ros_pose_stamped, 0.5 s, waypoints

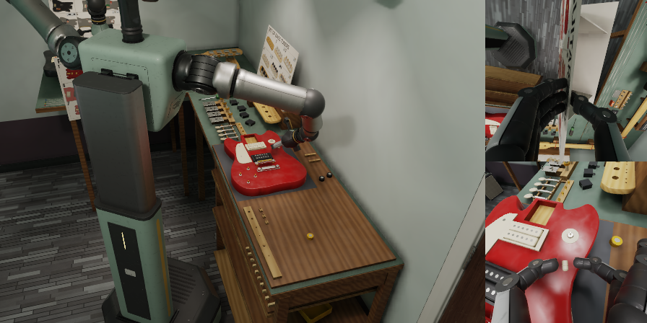R 507 -392 70, 41 64 -66, 84 -54 0, 20, tips 0 -20 129, 23 103 129, 0 18 130, -23 102 129. L 434 412 402, 5 5 -100, 72 69 8, 0, tips 0 9 144, 23 -6 146, 0 -6 146, -23 -6 145. Base. Camera -1059 -747 1122, 77 26 -59, 33 -94 2
right_pose: {position: {x: 0.5066, y: -0.3916, z: 0.0701}, orientation: {x: -0.798, y: -0.437, z: -0.364, w: 0.199}}
right_gripper: {position: 0.0201}
right_thumb: {thumb_x: 0.0000, thumb_y: -0.0200, thumb_z: 0.1287}
right_index: {index_x: 0.0230, index_y: 0.1027, index_z: 0.1289}
right_middle: {middle_x: 0.0000, middle_y: 0.0178, middle_z: 0.1301}
right_ring: {ring_x: -0.0230, ring_y: 0.1024, ring_z: 0.1293}
left_pose: {position: {x: 0.4343, y: 0.4120, z: 0.4017}, orientation: {x: 0.389, y: 0.920, z: 0.035, w: 0.015}}
left_gripper: {position: 0.0000}
left_thumb: {thumb_x: 0.0000, thumb_y: 0.0091, thumb_z: 0.1438}
left_index: {index_x: 0.0230, index_y: -0.0061, index_z: 0.1456}
left_middle: {middle_x: 0.0000, middle_y: -0.0061, middle_z: 0.1456}
left_ring: {ring_x: -0.0230, ring_y: -0.0060, ring_z: 0.1455}
base: {forward: 0.0000, left: 0.0000, turn_left: 0.000}

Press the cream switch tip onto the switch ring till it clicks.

right_pose: {position: {x: 0.5058, y: -0.3913, z: 0.0626}, orientation: {x: -0.798, y: -0.436, z: -0.366, w: 0.199}}
right_gripper: {position: 0.0200}
right_thumb: {thumb_x: 0.0000, thumb_y: -0.0199, thumb_z: 0.1287}
right_index: {index_x: 0.0230, index_y: 0.1025, index_z: 0.1288}
right_middle: {middle_x: 0.0000, middle_y: 0.0179, middle_z: 0.1301}
right_ring: {ring_x: -0.0230, ring_y: 0.1013, ring_z: 0.1303}
left_pose: {position: {x: 0.4333, y: 0.4129, z: 0.4024}, orientation: {x: 0.391, y: 0.919, z: 0.033, w: 0.014}}
left_thumb: {thumb_x: 0.0000, thumb_y: -0.0127, thumb_z: 0.1309}
left_index: {index_x: 0.0230, index_y: 0.0086, index_z: 0.1378}
left_middle: {middle_x: 0.0000, middle_y: 0.0069, middle_z: 0.1387}
left_ring: {ring_x: -0.0230, ring_y: 0.0081, ring_z: 0.1385}
base: {forward: 0.0004, left: 0.0004, turn_left: 0.000}
